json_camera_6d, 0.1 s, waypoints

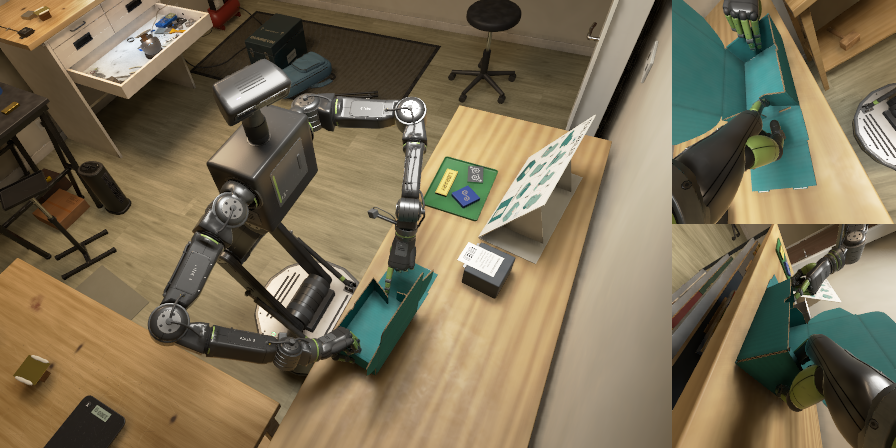R 50 362 1291, 60 62 51, 61 -77 22, 2, tips 10 30 123, 24 46 124, 7 49 126, -10 43 55, -22 41 51. L 193 129 1437, 17 39 90, 28 -90 34, 0, tips 28 -83 87, 24 -146 92, 5 -40 64, -10 -38 58, -21 -38 54. Base. Camera 2138, -11 -60 -79
{"right": {"position": [0.050, 0.362, 1.291], "rotation": [-0.523, -0.178, 0.833, 0.606, -0.766, 0.217], "gripper": 0.002, "thumb": [0.010, 0.030, 0.123], "index": [0.024, 0.046, 0.124], "middle": [0.007, 0.049, 0.126], "ring": [-0.010, 0.043, 0.055], "little": [-0.022, 0.041, 0.051]}, "left": {"position": [0.193, 0.129, 1.437], "rotation": [-0.946, -0.194, 0.260, 0.277, -0.899, 0.338], "gripper": 0.000, "thumb": [0.028, -0.083, 0.087], "index": [0.024, -0.146, 0.092], "middle": [0.005, -0.040, 0.064], "ring": [-0.010, -0.038, 0.058], "little": [-0.021, -0.038, 0.054]}, "base": [0.000, 0.000, 0.000]}

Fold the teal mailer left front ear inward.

{"right": {"position": [0.050, 0.371, 1.303], "rotation": [-0.530, -0.196, 0.825, 0.607, -0.767, 0.208], "gripper": 0.000, "thumb": [0.018, 0.063, 0.108], "index": [0.017, 0.029, 0.115], "middle": [0.003, 0.028, 0.113], "ring": [-0.010, 0.043, 0.057], "little": [-0.021, 0.041, 0.050]}, "left": {"position": [0.173, 0.154, 1.421], "rotation": [-0.866, -0.342, 0.365, 0.439, -0.869, 0.228], "gripper": 0.000, "thumb": [0.028, -0.083, 0.088], "index": [0.029, -0.142, 0.099], "middle": [0.005, -0.039, 0.064], "ring": [-0.010, -0.038, 0.058], "little": [-0.020, -0.038, 0.054]}, "base": [0.000, 0.000, 0.000]}
